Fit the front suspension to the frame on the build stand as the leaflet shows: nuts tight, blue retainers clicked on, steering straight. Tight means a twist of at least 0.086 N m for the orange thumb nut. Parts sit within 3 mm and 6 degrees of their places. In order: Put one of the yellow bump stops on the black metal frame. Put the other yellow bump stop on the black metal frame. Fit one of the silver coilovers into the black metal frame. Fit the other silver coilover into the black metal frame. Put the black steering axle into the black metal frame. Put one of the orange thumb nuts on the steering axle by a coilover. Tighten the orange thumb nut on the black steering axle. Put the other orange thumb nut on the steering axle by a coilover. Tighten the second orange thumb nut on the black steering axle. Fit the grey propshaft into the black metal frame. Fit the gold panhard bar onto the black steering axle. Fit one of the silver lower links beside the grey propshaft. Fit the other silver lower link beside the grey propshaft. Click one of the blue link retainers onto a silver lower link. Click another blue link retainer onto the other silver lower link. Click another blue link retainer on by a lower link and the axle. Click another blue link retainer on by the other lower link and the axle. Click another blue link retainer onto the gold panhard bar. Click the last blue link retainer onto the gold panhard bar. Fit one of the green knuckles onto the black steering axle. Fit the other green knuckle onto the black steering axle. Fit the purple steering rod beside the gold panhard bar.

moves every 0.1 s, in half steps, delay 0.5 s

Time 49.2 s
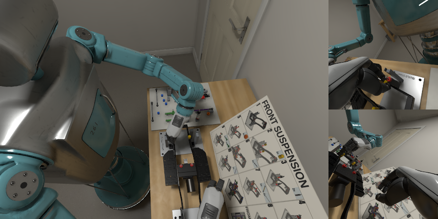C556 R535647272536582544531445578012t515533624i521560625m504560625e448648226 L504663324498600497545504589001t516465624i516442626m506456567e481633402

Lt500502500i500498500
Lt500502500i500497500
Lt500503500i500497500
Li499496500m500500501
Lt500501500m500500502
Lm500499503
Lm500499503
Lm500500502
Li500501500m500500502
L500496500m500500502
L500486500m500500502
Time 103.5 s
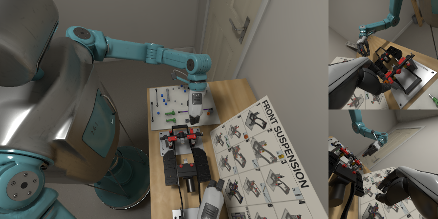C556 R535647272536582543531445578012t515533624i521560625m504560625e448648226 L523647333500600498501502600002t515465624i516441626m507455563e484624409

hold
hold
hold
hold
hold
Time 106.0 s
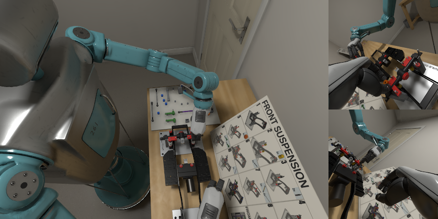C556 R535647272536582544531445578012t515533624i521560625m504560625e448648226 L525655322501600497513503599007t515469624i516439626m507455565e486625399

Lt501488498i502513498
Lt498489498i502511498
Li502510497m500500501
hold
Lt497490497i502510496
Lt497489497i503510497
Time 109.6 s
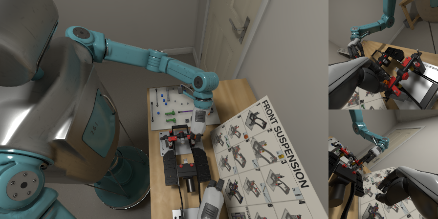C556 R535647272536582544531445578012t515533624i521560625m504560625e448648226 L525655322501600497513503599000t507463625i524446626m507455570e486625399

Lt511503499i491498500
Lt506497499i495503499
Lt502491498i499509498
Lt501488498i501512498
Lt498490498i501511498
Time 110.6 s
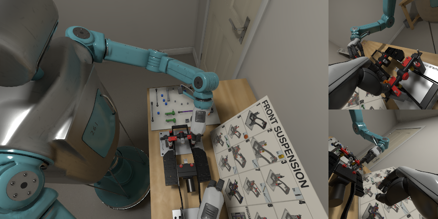C556 R535647272536582544531445578012t515533624i521560625m504560625e448648226 L525655322501600497513503599003t516466624i516441626m507455570e486625399

Lt498487498i503510497
Li502510497
Li501510497
Lt496497499i502500500
Lt494499499i504497500
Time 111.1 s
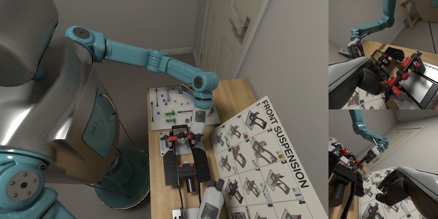C556 R535647272536582544531445578012t515533624i521560625m504560625e448648226 L525655322501600497513503599001t513465625i519443626m507455570e486625399

Lt494500499i504496500
Lt498502499i501495500
Lt505505500i495493501
Lt511506500i490494501
Lt512505500i489496500
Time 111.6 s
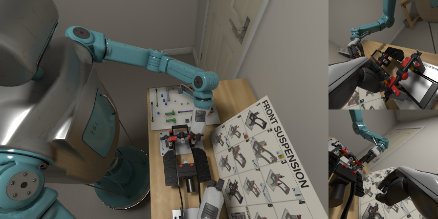C556 R535647272536582544531445578012t515533624i521560625m504560625e448648226 L525655323501600497513502599000t507464625i524446626m507455570e486625399

Lt508500499i493501499
Lt504494499i498507499
Lt501489498i501511498
Lt499489498i502512498
hold
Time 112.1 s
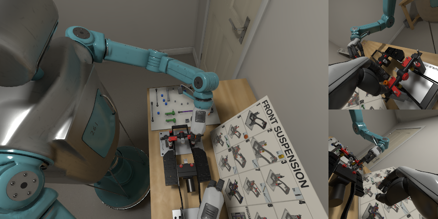C556 R535647272536582544531445578012t515533624i521560625m504560625e448648226 L525655322501600497513503599007t510468625i520438626m507455570e486625399

Lt498490498
Li503510497
Lt497489497
Lt498488497i504510496
Lt498487498i503510497
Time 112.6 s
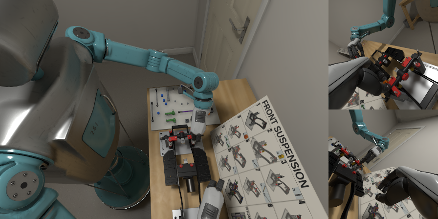C556 R535647272536582544531445578012t515533624i521560625m504560625e448648226 L525655322501600497513503599002t515466624i516442626m507455570e486625399

Lt499487498
Li501510497
Lt496496499i502501500
Lt495498499i504499500
Lt494500499i505496500
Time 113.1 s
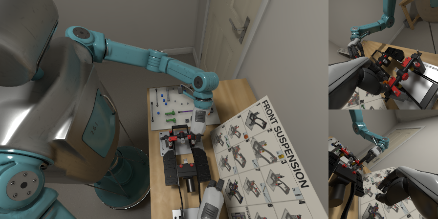C556 R535647272536582544531445578012t515533624i521560625m504560625e448648226 L525655322501600497513503599001t512465625i520444626m507455570e486625399

Lt497501499i503496500
Lt502504499i498494500
Lt509505500i492494500
Lt512505500i489495500
Lt510502500i491498500
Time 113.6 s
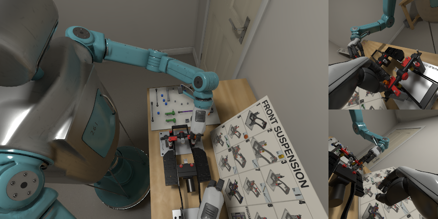C556 R535647272536582544531445578012t515533624i521560625m504560625e448648226 L525655323501600497513503599000t506464625i525445626m507455570e486625399

Lt506496499i496504499
Lt502490498i500510498
Lt501488498i502512498
Lt498490498i501510498
hold
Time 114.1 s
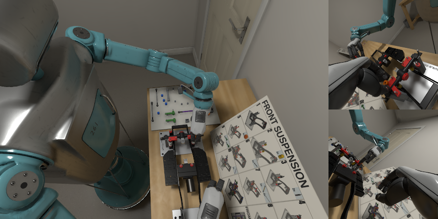C556 R535647272536582544531445578012t515533624i521560625m504560625e448648226 L525655322501600497513503599008t513469625i518438626m507455570e486625399

Lt497490497i502509497
Lt497489497i503510497
Li504510497
Lt497488497i503510497
Lt498487498
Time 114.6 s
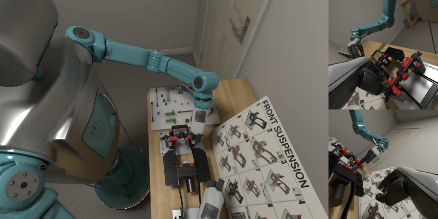C556 R535647272536582544531445578012t515533624i521560625m504560625e448648226 L525655322501600497513503599002t516466625i516442626m507455570e486625399

Li501510498
Lt500487498i501510498
Lt496497499i504500500
Lt494499499i505497500
L501502497t495500499i504495500
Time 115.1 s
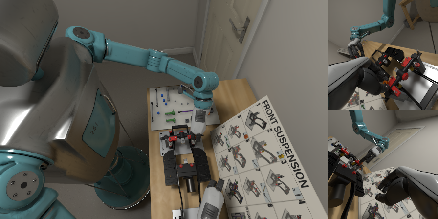C556 R535647272536582544531445578012t515533624i521560625m504560625e448648226 L525655322501600497513503599000t511465625i521444626m507455570e486625399

Lt499503499i500494500
Lt506505500i494493500
Lt511506500i489494500
Lt511504500i490496500
Lt508499499i495502499
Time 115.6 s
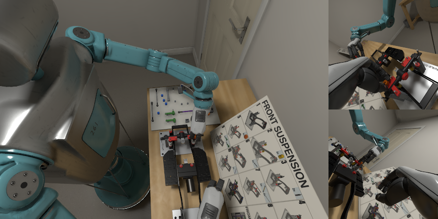C556 R535647272536582544531445578012t515533624i521560625m504560625e448648226 L525655322501600497513503599000t505464625i526445626m507455570e486625399

Lt504492499i499508499
Lt501488498i501512498
Lt498489498i501511498
hold
Lt498490497i502510497
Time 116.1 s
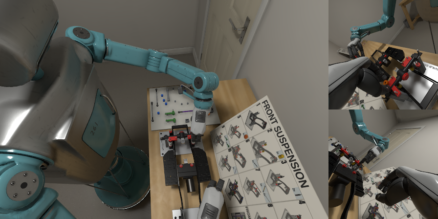C556 R535647272536582544531445578012t515533624i521560625m504560625e448648226 L525655322501600497513503599008t514469625i516437626m507455570e486625399

Lt498489497i503510497
Lt498489497i504510497
Lt497488497i504510497
Lt498487498i503510497
Li502510497
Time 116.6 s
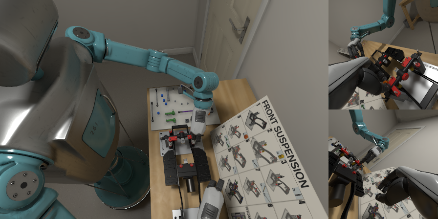C556 R535647272536582544531445578012t515533624i521560625m504560625e448648226 L525655322501600497513503599002t515466625i516442626m507455570e486625399

Li501510497
Lt496496499i503501500
Lt494499499i504498500
Lt493500499i504496500
Lt497502499i501495500
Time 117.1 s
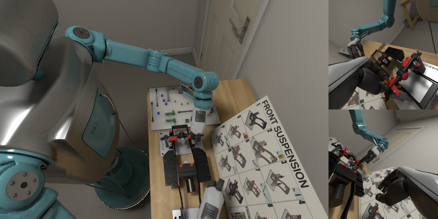C556 R535647272536582544531445578012t515533624i521560625m504560625e448648226 L525655323501600497513503599000t510465625i522445626m507455570e486625399

Lt503504500i496493501
Lt510506500i491494500
Lt512505500i489495500
Lt510501500i493500500
Lt505495499i497505499
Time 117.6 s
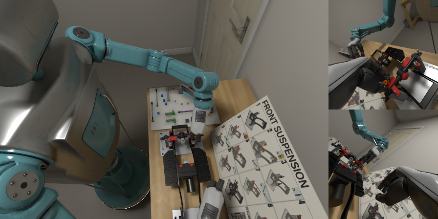C556 R535647272536582544531445578012t515533624i521560625m504560625e448648226 L525655322501600497513503599000t503464625i527444626m507455570e486625399

Lt502489498i501511498
Lt500488498i501512498
Lt498490498i501510498
Li502510497
Lt498490497
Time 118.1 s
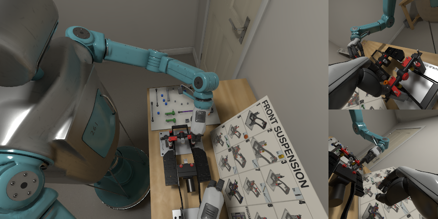C556 R535647272536582544531445578012t515533624i521560625m504560625e448648226 L525655322501600497513503599008t516469625i516437626m507455570e486625399

Lt497489497i503510497
Lt497488497i503510497
Lt497487497i503510497
Li503510497
Lt499487497i502510497
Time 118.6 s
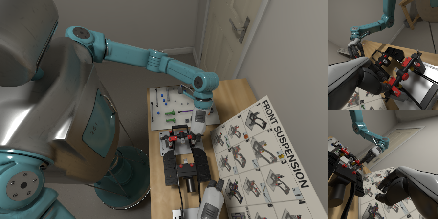C556 R535647272536582544531445578012t515533624i521560625m504560625e448648226 L525655322501600497513503599002t515466625i516443626m507455570e486625399

Li501510497
Lt495498499i503499500
Lt494500499i505496500
Lt496501500
Lt500504500i499494500
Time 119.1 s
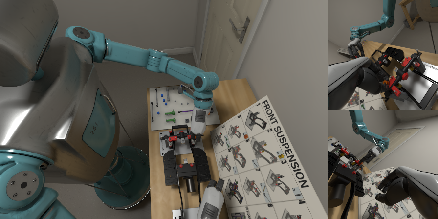C556 R535647272536582544531445578012t515533624i521560625m504560625e448648226 L525655323501600497513503599000t510464625i522445626m507455570e486625399

Lt508505500i493494500
Lt512505500i489494500
Lt511502500i491497501
Lt507498499i495503500
Lt503491499i499509499
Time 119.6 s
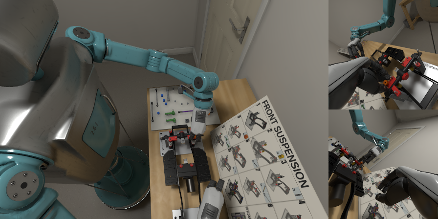C556 R535647272536582544531445578012t515533624i521560625m504560625e448648226 L525655322501600497513503599000t503464624i528443626m507455570e486625399

Lt501488498i501513498
Lt498489498i501511498
hold
Lt497490497i502510496
Lt498489497i503510496
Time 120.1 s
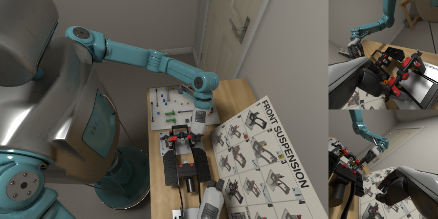C556 R535647272536582544531445578012t515533624i521560625m504560625e448648226 L525655322501600497513503599006t516468624i516439626m507455570e486625399

Lt498488497i504510496
Lt498488497i504510497
Lt498487497i503510497
Li502510497
Lt500487498
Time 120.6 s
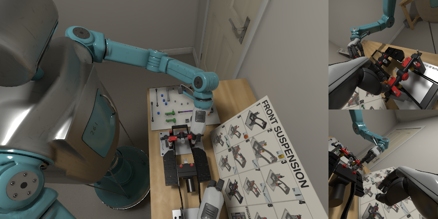C556 R535647272536582544531445578012t515533624i521560625m504560625e448648226 L525655322501600497513503599002t514466625i516443626m507455570e486625399

Lt496497499i503500500
Lt494499500i504497501
Lt494500499i504496500
Lt498502499i501495500
Lt505505499i496494500
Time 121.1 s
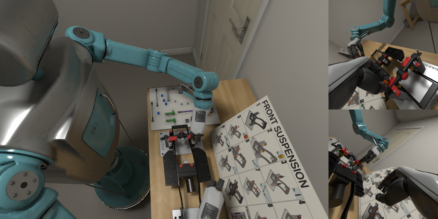C556 R535647272536582544531445578012t515533624i521560625m504560625e448648226 L525655323501600497513503599000t509464625i523446626m507455570e486625399

Lt511506500i491494500
Lt512505500i489496500
Lt508500500i493501500
Lt504493499i497507499
Lt501488498i501512498
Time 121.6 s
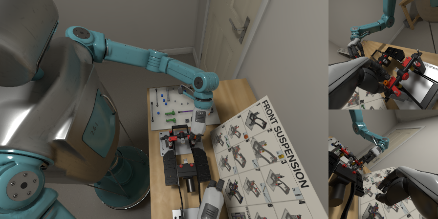C556 R535647272536582544531445578012t515533624i521560625m504560625e448648226 L525655322501600497513503599001t504465624i526442626m507455570e486625399

Lt499488498i502512498
Lt498490498
Li502510497
Lt498490497i502510497
Lt498489497i503510497
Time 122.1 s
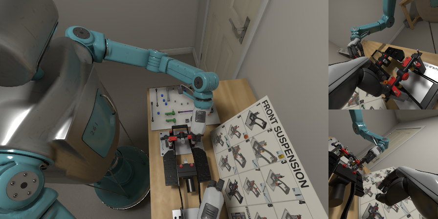C556 R535647272536582544531445578012t515533624i521560625m504560625e448648226 L525655322501600497513503599004t516467624i516441626m507455570e486625399

Lt497488497i503510497
Lt497487498i503510497
Li502510497
Lt500487498i502510497
Lt496496499i503501500
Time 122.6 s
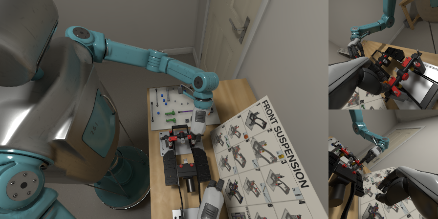C556 R535647272536582544531445578012t515533624i521560625m504560625e448648226 L525655322501600497513503599002t514466625i517443626m507455570e486625399

Lt495498499i504499500
Lt494500499i504496500
Lt497501499i503496500
Lt503504499i498494500
Lt509506500i492494500
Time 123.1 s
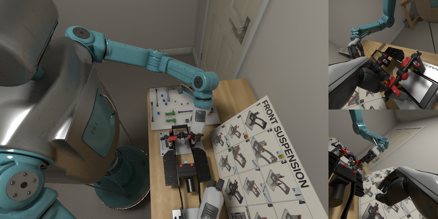C556 R535647272536582544531445578012t515533624i521560625m504560625e448648226 L525655323501600497513503599000t509464626i523446626m507455570e486625399

Lt512505500i488495500
Lt510502500i492498500
Lt506496499i496504499
Lt502490498i500510498
Lt500488498i501513498
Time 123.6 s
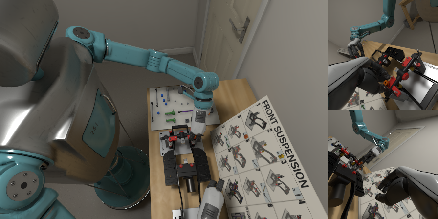C556 R535647272536582544531445578012t515533624i521560625m504560625e448648226 L525655322501600497513503599003t505466624i526441626m507455570e486625399

Lt498490498
Lt498490498
Lt498490497i503510497
Lt497489497
Lt497488497i504510496
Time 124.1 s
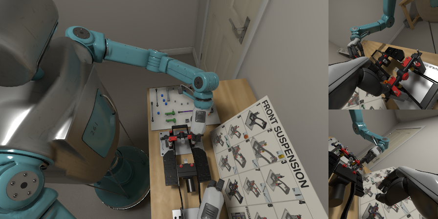C556 R535647272536582544531445578012t515533624i521560625m504560625e448648226 L525655322501600497513503599003t516466624i516441626m507455570e486625399

Lt497488497
Lt498487498i503510497
Lt499487498
Li501510498
Lt496497499i503500500
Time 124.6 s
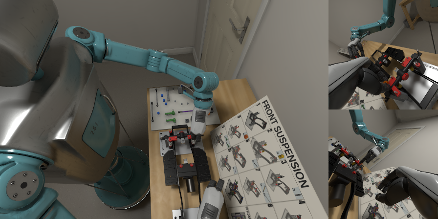C556 R535647272536582544531445578012t515533624i521560625m504560625e448648226 L525655322501600497513503599002t514466625i518443626m507455570e486625399

Lt494500499i505497500
Li504496500
Lt499503499i500494500
Lt506505500i494493500
Lt511506500i489494500
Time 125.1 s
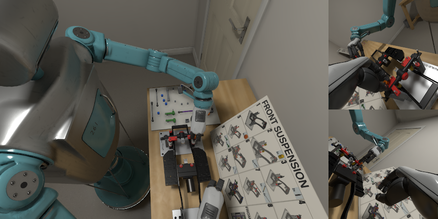C556 R535647272536582544531445578012t515533624i521560625m504560625e448648226 L525655323501600497513503599000t508464626i523447626m507455570e486625399

Lt512504500i490496500
Lt508499499i494502500
Lt504492499i499508499
Lt501488498i501512498
Lt498489498i502511498
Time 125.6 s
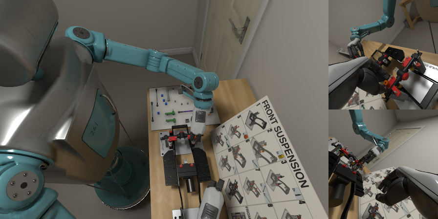C556 R535647272536582544531445578012t515533624i521560625m504560625e448648226 L525655322501600497513503599005t507467625i523439626m507455570e486625399

hold
Li502510497
Lt498490497i503510496
Lt497489497
L500502500t497488497i503510497
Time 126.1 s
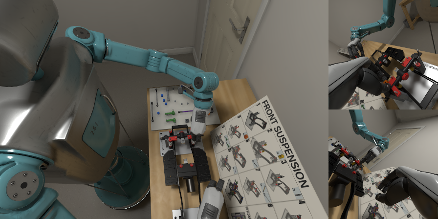C556 R535647272536582544531445578012t515533624i521560625m504560625e448648226 L525655322501600497513503599003t516466625i516441626m507455570e486625399

Lt497487497i502510497
Li502510498
Lt499487498
Lt496496500i503501500
Lt494499500i504498500
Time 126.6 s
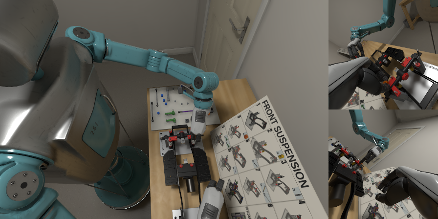C556 R535647272536582544531445578012t515533624i521560625m504560625e448648226 L525655322501600497513503599001t513466625i519443626m507455570e486625399

Lt494500499i505496500
Lt498501499i502495500
Lt504504499i497494500
Lt510506500i491494500
Lt512505500i489495500
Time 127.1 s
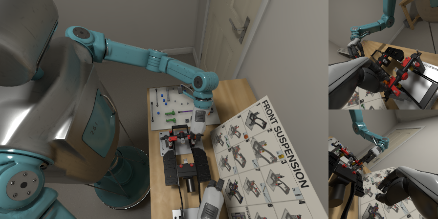C556 R535647272536582544531445578012t515533624i521560625m504560625e448648226 L525655323501600497513503599000t507464625i524446626m507455570e486625399

Lt509501500i492499500
Lt505495499i497505499
Lt502489498i501511498
Lt501488498i502513498
Lt498490498
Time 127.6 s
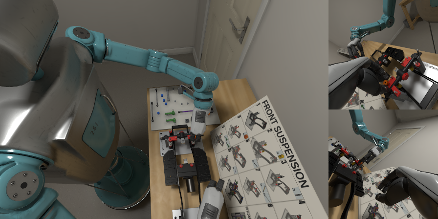C556 R535647272536582544531445578012t515533624i521560625m504560625e448648226 L525655322501600497513503599006t509468625i521438626m507455570e486625399

hold
Lt497490497i502510497
Lt498489497i503510496
Lt498488497i504510496
Lt498487497
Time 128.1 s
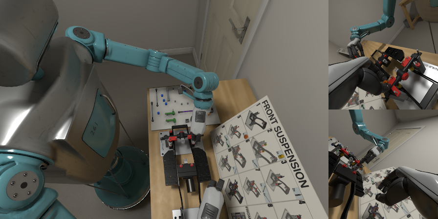C556 R535647272536582544531445578012t515533624i521560625m504560625e448648226 L525655322501600497513503599002t516466625i516442626m507455570e486625399

Li502510497
Lt499487498i501510498
hold
Lt495498499i504499500
Lt494500499i505496500
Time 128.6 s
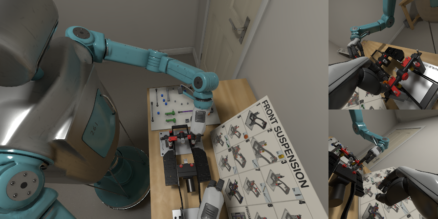C556 R535647272536582544531445578012t515533624i521560625m504560625e448648226 L525655322501600497513503599001t512465625i520444626m507455570e486625399

Lt495501499i504495500
Lt500503499i499494500
Lt507505500i493494500
Lt512505500i489494500
Lt511503500i491497500
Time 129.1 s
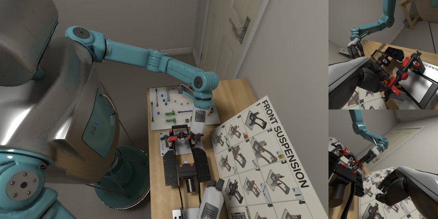C556 R535647272536582544531445578012t515533624i521560625m504560625e448648226 L525655323501600497513503599000t507464625i524446626m507455570e486625399

Lt507498499i495503499
Lt503492499i499509499
Lt501488498i501513498
Lt498489498
Li502510497
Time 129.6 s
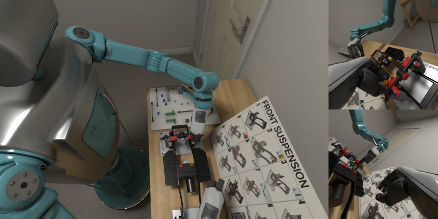C556 R535647272536582544531445578012t515533624i521560625m504560625e448648226 L525655322501600497513503599008t512469625i519437626m507455570e486625399

hold
Lt498489497i503510497
Lt497489497i503510497
Lt497488497i504510497
Lt497487498
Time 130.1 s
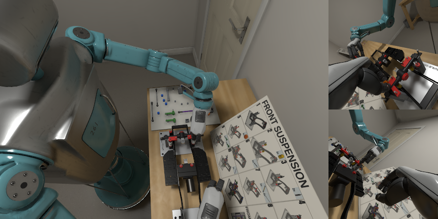C556 R535647272536582544531445578012t515533624i521560625m504560625e448648226 L525655322501600497513503599002t515466625i516442626m507455570e486625399

Li503510497
Li501510497
Lt496497499i503500500
Lt495499499i504497500
Lt494500499i504495500
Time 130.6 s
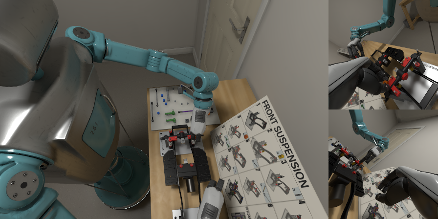C556 R535647272536582544531445578012t515533624i521560625m504560625e448648226 L525655322501600497513503599000t512465625i520444626m507455570e486625399

Lt498502499i501494500
Lt505505500i496493501
Lt511506500i490494501
Lt512505500i489496500
Lt508500499i493501499
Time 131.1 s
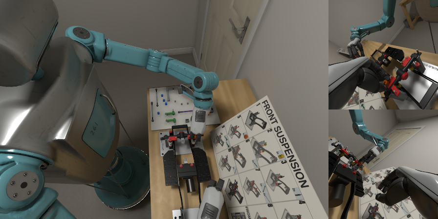C556 R535647272536582544531445578012t515533624i521560625m504560625e448648226 L525655323501600497513503599000t505464625i526445625m507455570e486625399

Lt504494499i498507499
Lt502489498i501512498
Lt499489498i502512498
Lt498490498
hold
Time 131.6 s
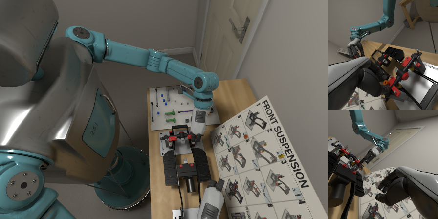C556 R535647272536582544531445578012t515533624i521560625m504560625e448648226 L525655322501600497513503599008t514469625i517437626m507455570e486625399

Lt498490498i502509497
Lt498489498i503510497
Lt497488497i503510497
Li503510497
Lt498487497i502510497
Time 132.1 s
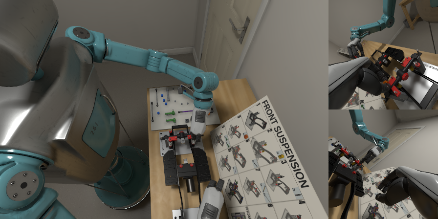C556 R535647272536582544531445578012t515533624i521560625m504560625e448648226 L525655322501600497513503599002t515466625i517442626m507455570e486625399

hold
Lt496496500i503501500
Lt495498499i504499500
Lt494500499i505497500
Lt497501499i503496500
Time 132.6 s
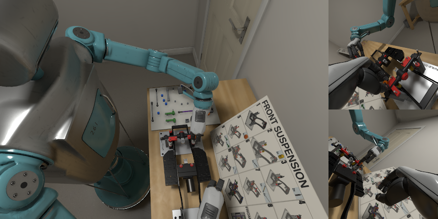C556 R535647272536582544531445578012t515533624i521560625m504560625e448648226 L525655323501600497513503599000t511465625i521444626m507455570e486625399

Lt502504499i498494500
Lt509505500i492493500
Lt512505500i489495500
Lt510502500i491498500
Lt506496499i496504499
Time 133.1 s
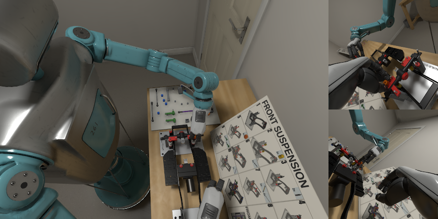C556 R535647272536582544531445578012t515533624i521560625m504560625e448648226 L525655322501600497513503599000t504464625i527444626m507455570e486625399

Lt502490498i500510498
Lt501488498i502513498
Lt498490498
hold
Lt497490498i502509497
